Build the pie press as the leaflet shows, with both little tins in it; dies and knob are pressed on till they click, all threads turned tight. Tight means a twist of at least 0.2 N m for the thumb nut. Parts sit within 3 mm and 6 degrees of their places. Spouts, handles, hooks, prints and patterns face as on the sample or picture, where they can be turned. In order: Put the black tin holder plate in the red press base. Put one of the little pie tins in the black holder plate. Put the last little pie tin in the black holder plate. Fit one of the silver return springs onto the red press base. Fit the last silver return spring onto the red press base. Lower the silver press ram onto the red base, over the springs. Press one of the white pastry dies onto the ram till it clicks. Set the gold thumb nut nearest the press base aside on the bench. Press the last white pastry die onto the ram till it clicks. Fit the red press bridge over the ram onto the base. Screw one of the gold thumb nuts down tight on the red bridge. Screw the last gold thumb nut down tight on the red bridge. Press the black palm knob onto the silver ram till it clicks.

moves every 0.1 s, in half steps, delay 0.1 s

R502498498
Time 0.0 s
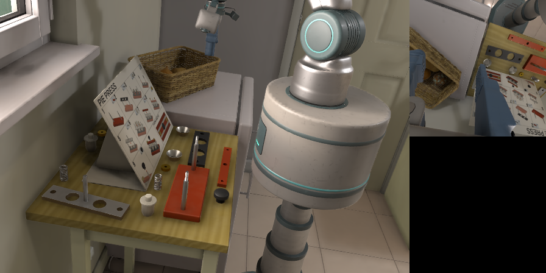C528 R517605597501600499488499401090e556467550

B495500500
B482500500
B466500500
B455499501
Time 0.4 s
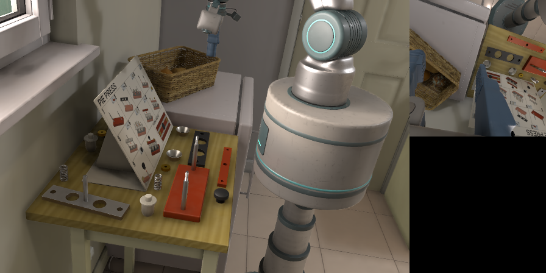C528 R520605597501600499488499401090e559467550

B456499501
B466500500
hold
hold
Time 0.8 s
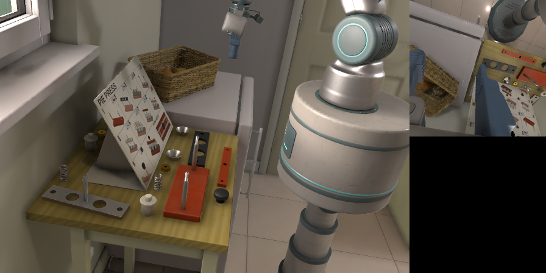C528 R538604595500600499488499401090e575467548

hold
hold
hold
hold
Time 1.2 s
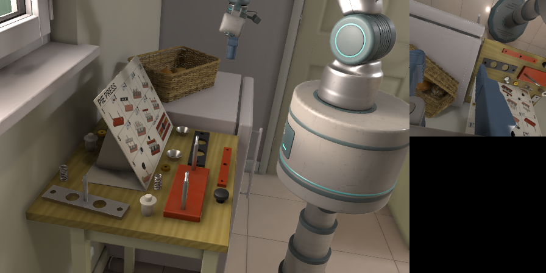C528 R536605595501600499488499401090e575468548

hold
hold
E501502
E505518
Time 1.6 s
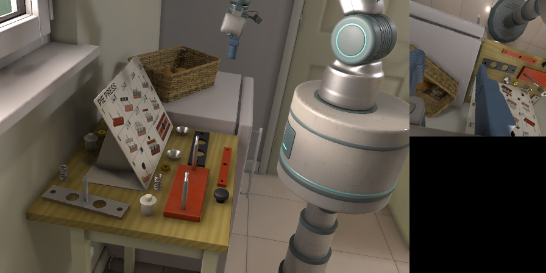C528 R536605595501600499488499401090e576467548

E514547
E524582
E533611
E537625
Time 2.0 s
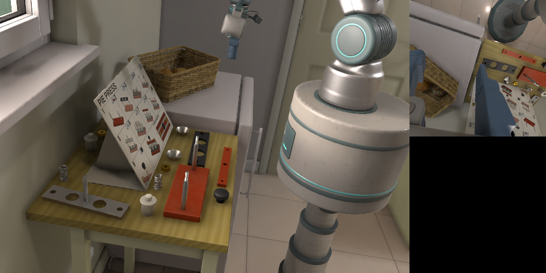C528 R536605595501600499488499401090e576467548

E535621
E529598
E518563
hold
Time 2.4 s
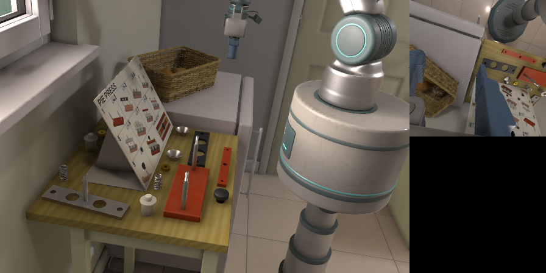C528 R536605595501600499488499401090e576467548

hold
hold
hold
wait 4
R504496498e502504498
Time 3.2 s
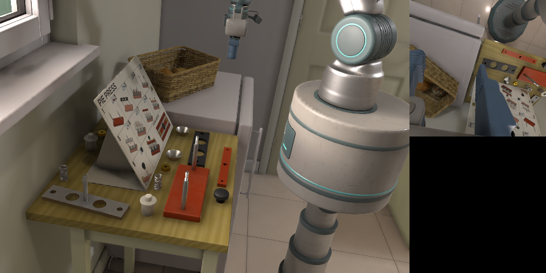C528 R536605595501600499488499401090e576467548

Re506508495
Re507512491
Re507514489
Re509516489
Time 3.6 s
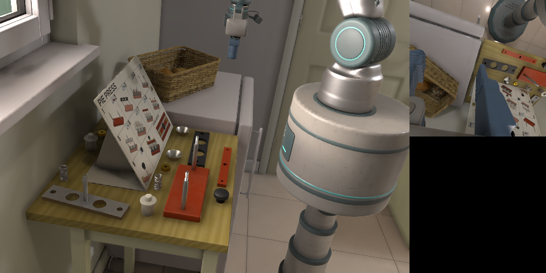C528 R536605595501600499488499401090e577469547

R502496498e511520487
Re512522484
Re514526482
R502496496e514528482
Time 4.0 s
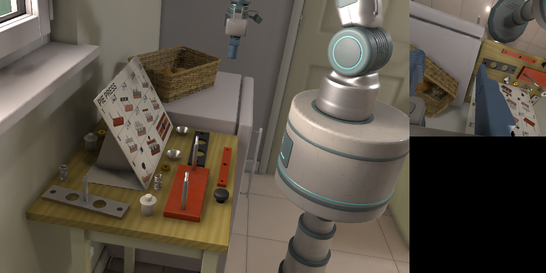C528 R536605595501600499488499401090e580473543

Re516530480
Re516532482
Re516534482
Re514534482
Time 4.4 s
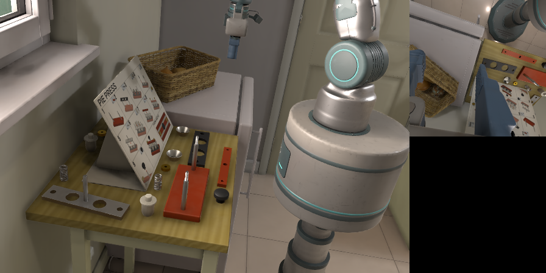C528 R536605595501600499488499401090e583478540

Re514534482
Re514536484
Re514536484
Re512536484
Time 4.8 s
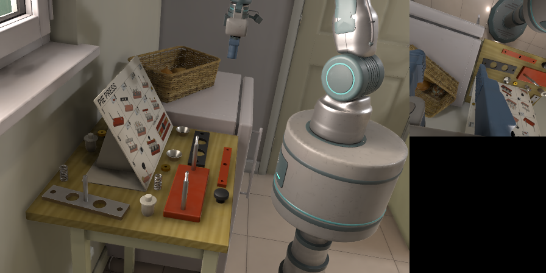C528 R536605595501600499488499401090e586485536

Re512536484
Re512538484
Re513540486
Re511540487
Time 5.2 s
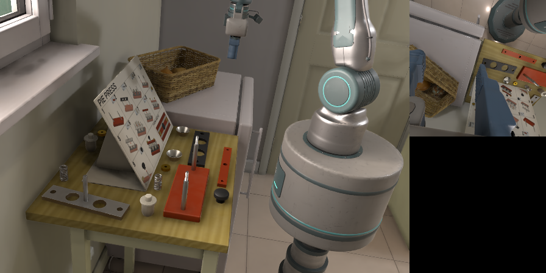C528 R536605595501600499488499401090e589492532

Re511540487
Re509534491
R504498498e505528493
Re504522496
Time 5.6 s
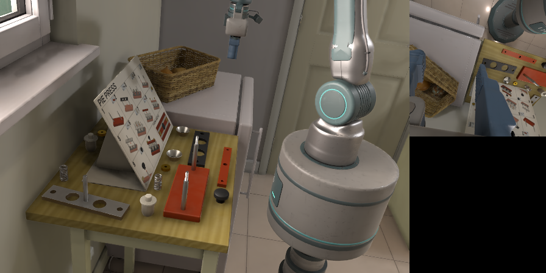C528 R536605595501600499488499401090e592500529

R502500498e502518498
Re502514498
hold
hold
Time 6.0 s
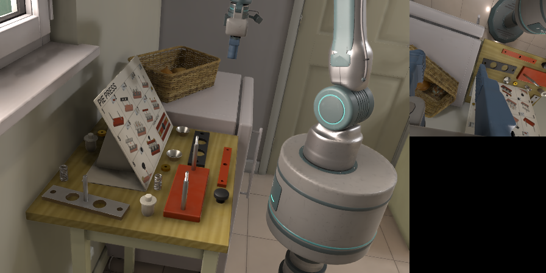C528 R536605595501600499488499401090e593504528

hold
hold
R497512488500510500478
R487528477500524502500
R477550465500540502500
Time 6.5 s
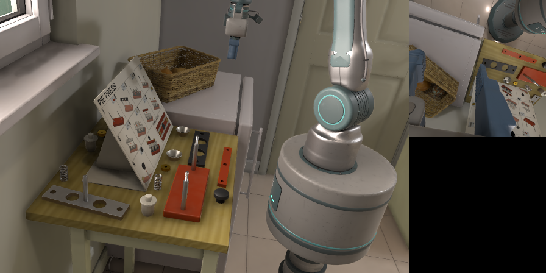C528 R536605595501600499486499401090e592504528

R469566455501554504500
R459584443499568504500
R453596435498580507500
R448606430498586508500
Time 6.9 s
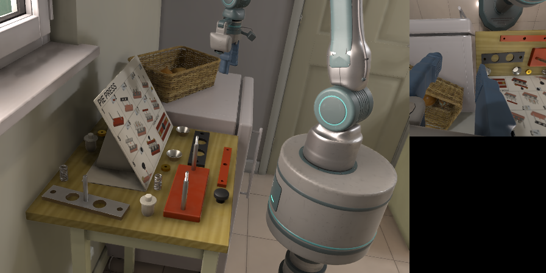C528 R530619586499600500452499412068e588505529

R447608430498588507500
R448608430496586507500
R451606434497582508500
R458598441496572507500
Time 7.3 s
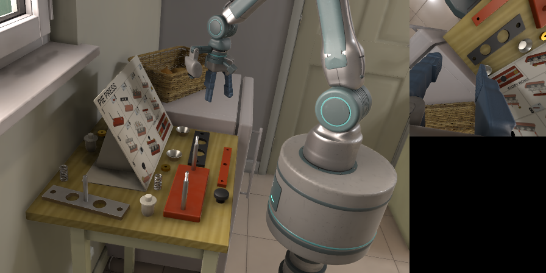C528 R519641572496600500410496456068e576509532

R465588448496560507500
R473578462496546507500
R481568472497534506500
R490554484498520504500
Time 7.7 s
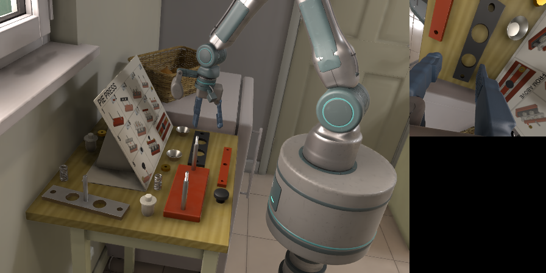C528 R511660562493600501400493498068e562516535

R496538492
R500520498500502500500
hold
hold
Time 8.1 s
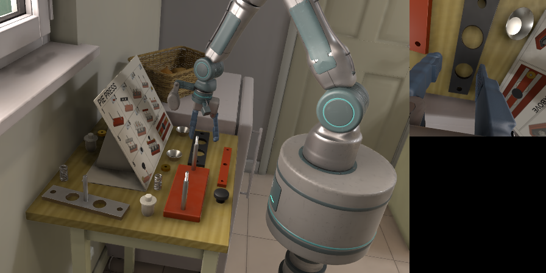C528 R510669560492600501401492507068e556521537

hold
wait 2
R502496496
hold
R502496498
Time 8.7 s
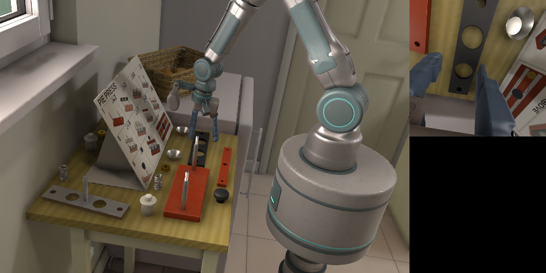C528 R510669560492600501401492508068e556521537

hold
hold
R498516502
R496534504500500502500
R496540504
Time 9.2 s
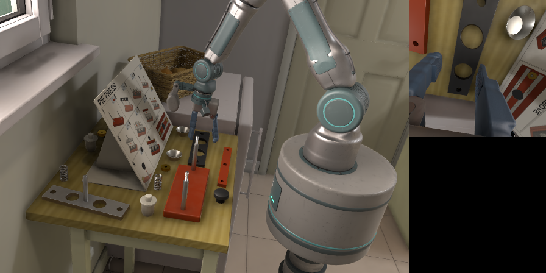C528 R509671561492600501401492507068e555521538

R500530502
R504516500
R508506497
hold
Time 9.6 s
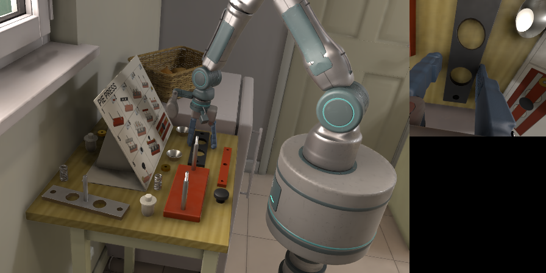C528 R509677561491600501401491507068e551526541

hold
hold
R502496498500500500478
hold
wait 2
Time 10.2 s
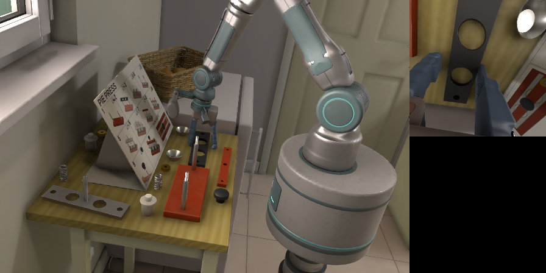C528 R510677561491600501401491507068e551526541

hold
hold
hold
hold
R502478498
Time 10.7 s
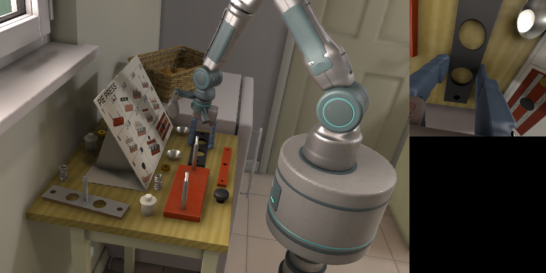C528 R510677561491600500401491507055e551526541

R502454496
R505422490498502500500
R507402481494502498500
R506396475492502499500
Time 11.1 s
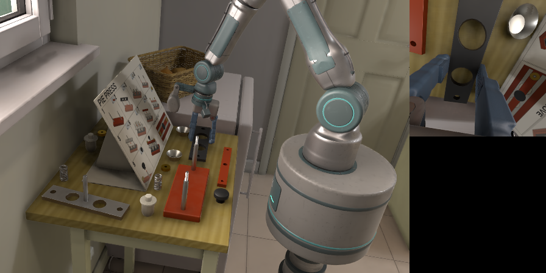C528 R510669560491600500401491508055e556521538

R504404470492500499500
R501414464492500499500
R499422458492500499500
R498432454492500499500
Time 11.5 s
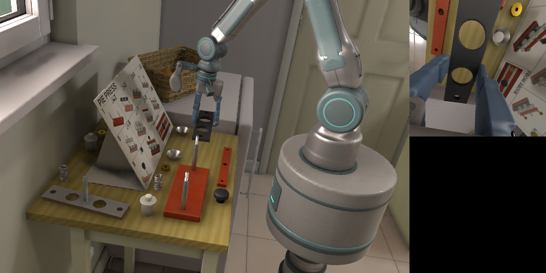C528 R511649555492600495401492509055e569511529

R497442446
R494450432
R491454414
R489460395500500500500
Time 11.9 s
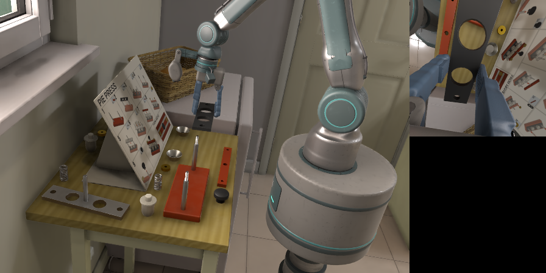C528 R510637544492599492401493510055e577507522

R486466379502500502500
R485476371504500502500
R487486369506502501500
R487496375506502501500
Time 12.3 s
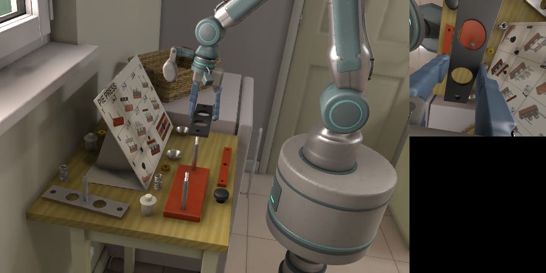C528 R507631521492600495401492510055e583504512

R488502385504500502500
R489512405502500502500
R493524426
R496530454500502500500
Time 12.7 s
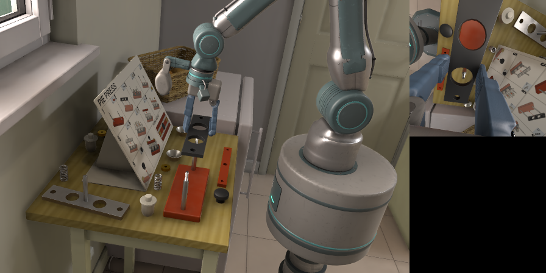C528 R504631498491600501401491510055e581504505

R498528478
R499516494
hold
hold
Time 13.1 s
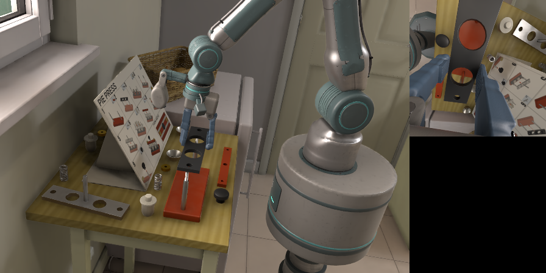C528 R503637492491600501401491511055e576506502

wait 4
R502498502
hold
hold
hold
R499506512
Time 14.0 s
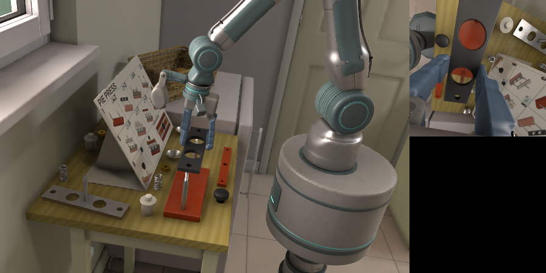C528 R503637492491600501401491511055e576506502

R496516521502500500500
R496528517
R499534506
R502532502
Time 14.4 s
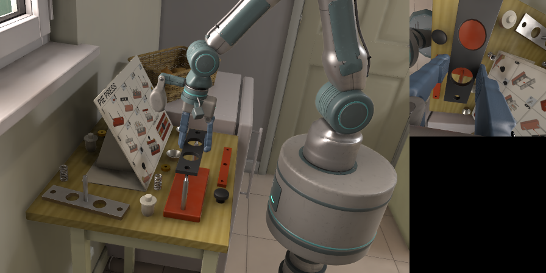C528 R502641495491600501401491511055e573507503

R504524502
hold
R502502500
hold
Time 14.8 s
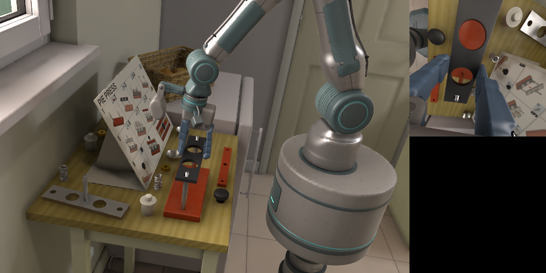C528 R502646495491600502401491511055e569509502

hold
R502516500
R502538500
R502556500
R500560500
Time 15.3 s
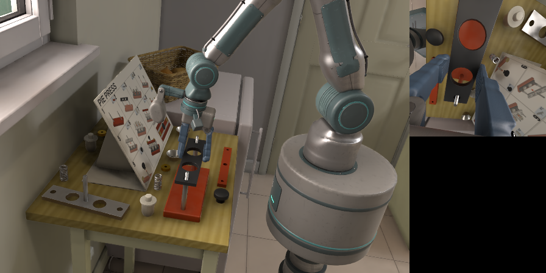C528 R502650495491600502401491511055e566510502

R502560500
R502558500
R502552500
R502544502
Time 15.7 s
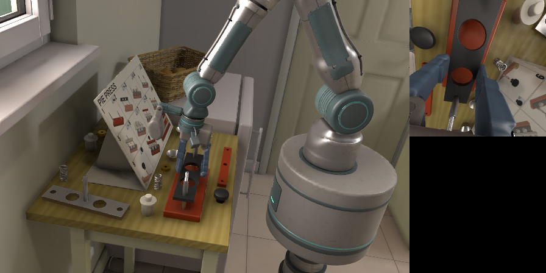C528 R502662495491600502401491511055e556516500

R502532502
R502520502
R502510500
hold
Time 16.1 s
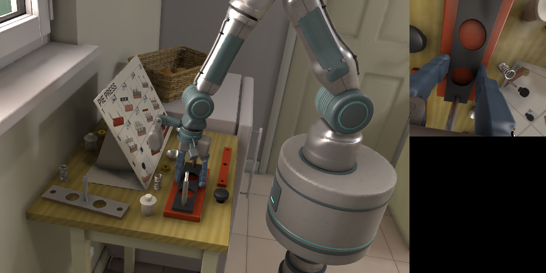C528 R502670495491600502401491511055e550520499

hold
R502500502500498500511
hold
hold
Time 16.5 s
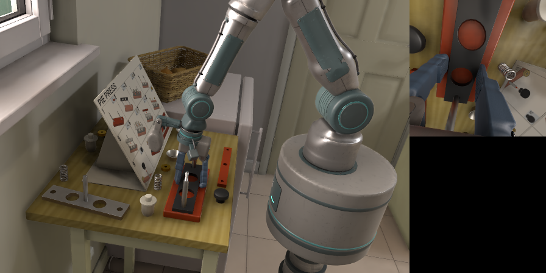C528 R502671495491600502401491511065e549520499

R502498500
hold
R500496500
R496496500
hold
R500498502
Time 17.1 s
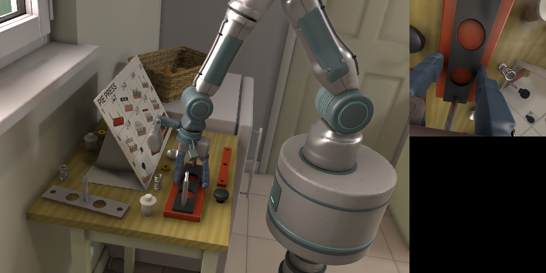C528 R502671495491600502401491510066e549521499

R502498502
hold
R502494500
R502478502
R505458506500496500500
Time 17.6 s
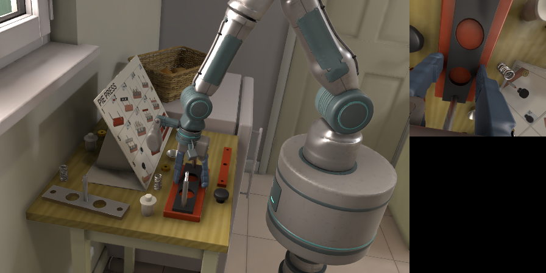C528 R501670495491600502401491510066e549521499

R512442519500484500500
R517438537500468500497
R519448557500450500500
R513464568500440500500
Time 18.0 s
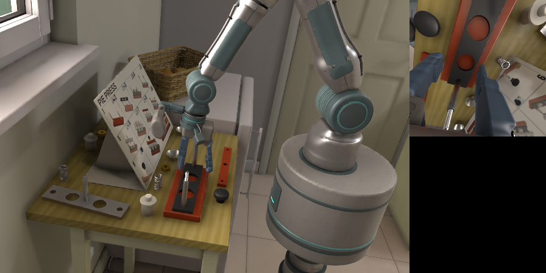C528 R503659500491600500401491495066e558515503

R498480570502436498500
R482488570502434498500
R468498569503430499500
R460506569501428498500
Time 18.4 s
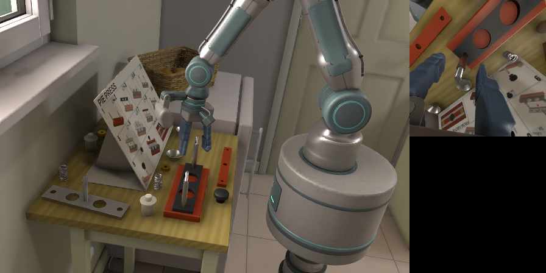C528 R502656514493600496413492452063e561512511

R460514565501430498500
R465520557502438501500
R474528543500450503500
R483534530501464502500
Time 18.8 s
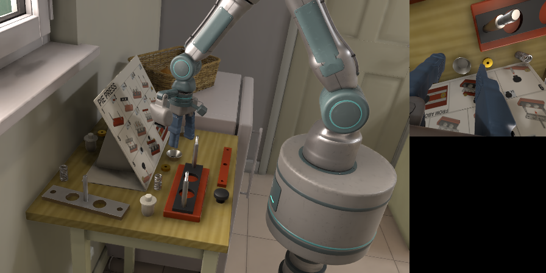C528 R494659526496600493443492418063e554518518

R490534518501478502500
R496528509501490502500
R499516503
hold
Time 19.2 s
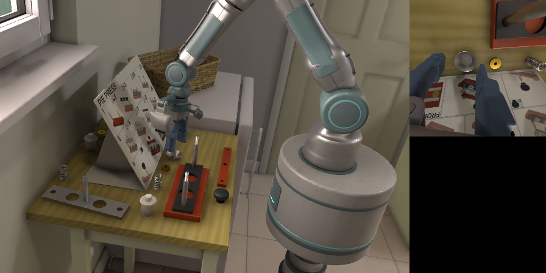C528 R492666530496600492456491411063e548523522

R502498499
hold
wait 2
R501498497
hold
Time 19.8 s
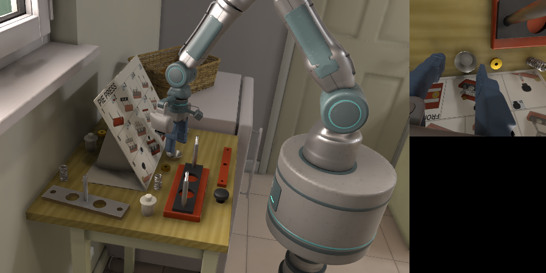C528 R492666530496600492455491411063e547523522

hold
hold
R504516498
R504532496
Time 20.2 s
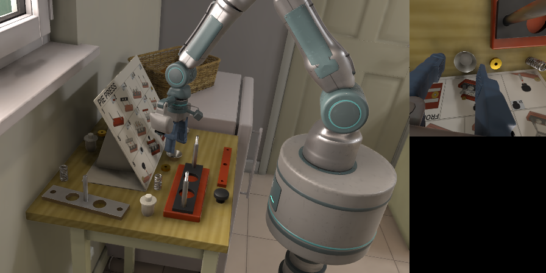C528 R492667529496600492455491411063e547523522

R504538496
R502530499
R504516503
R503504505
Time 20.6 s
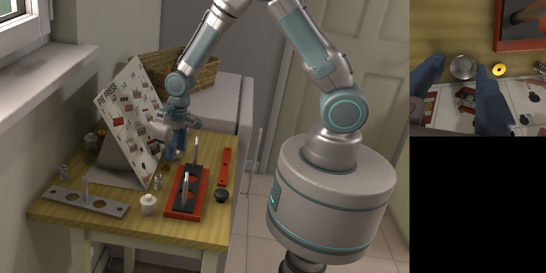C528 R492674529496600492455491411063e543527523

hold
R503498501
hold
R502498499500500500485
hold
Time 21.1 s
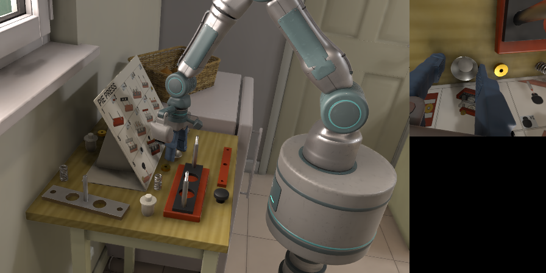C528 R492674530496600492455491411063e542527524

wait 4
R502498499500500500497
hold
hold
R503476496
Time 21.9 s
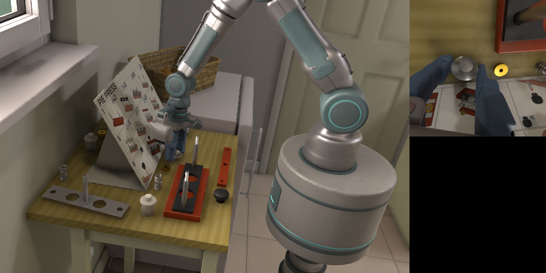C528 R492674530496600492455491411050e542527524

R501452488
R496432460500504500500
R492432426501510497500
R489442391501514497500
